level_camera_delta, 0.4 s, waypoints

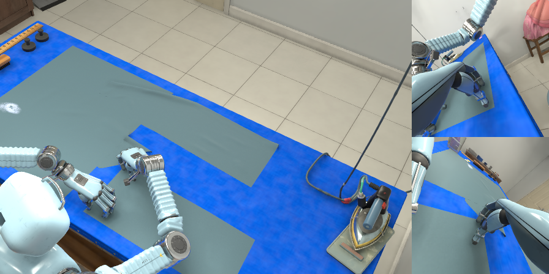R -206 1458 1175, 2 100 -2, -54 3 84, 47, tips 16 57 128, 25 120 127, 6 120 127, -11 121 122, -27 124 106. L -302 1458 1001, 2 100 -1, -93 3 36, 46, tips 16 -58 128, 25 -120 127, 6 -121 127, -11 -121 122, -28 -124 106. Camera 1478, 4 73 68, 100 -5 0

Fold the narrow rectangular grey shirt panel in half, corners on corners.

R500510500500500500499t500500500i500500500m500500500r500499500l500500500 L500509500500500500501t500500500i500499500m500500500r500501500l500499500
